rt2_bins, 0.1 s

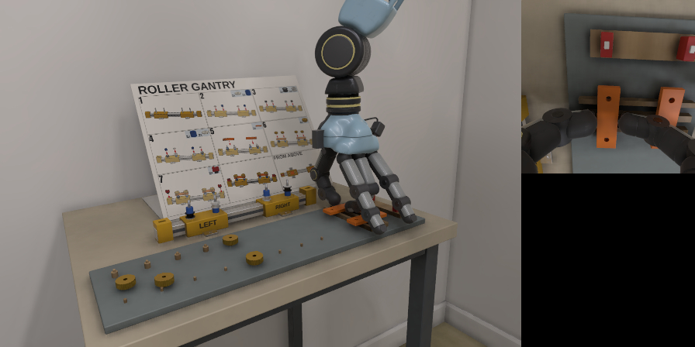R 592 -422 24, 0 1 -100, -64 77 1, 21, tips 0 -23 158, 30 125 157, 0 21 160, -30 118 163. Camera 618 261 272, 18 -95 -26, -98 -17 -5

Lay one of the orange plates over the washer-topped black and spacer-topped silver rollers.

0 128 128 128 128 128 128 220 128 128 128 128 128 128 128 128 128 128 128 128
